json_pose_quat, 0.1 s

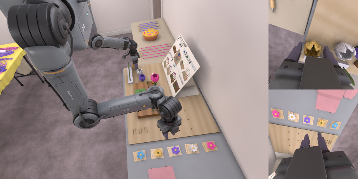R 360 -280 211, 0 -1 -100, -93 -37 0, 29. L 246 498 43, 0 0 -100, 16 -99 0, 72. Base. Camera 258 -642 928, -4 69 -72, 99 -8 -13
{"right": {"position": [0.360, -0.280, 0.211], "rotation": [0.001, 0.828, -0.560, 0.003], "gripper": 0.029}, "left": {"position": [0.246, 0.498, 0.043], "rotation": [0.000, 0.997, 0.081, -0.001], "gripper": 0.072}, "base": [0.000, 0.000, 0.000]}

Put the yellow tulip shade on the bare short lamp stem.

{"right": {"position": [0.360, -0.279, 0.211]}, "left": {"gripper": 0.046}}
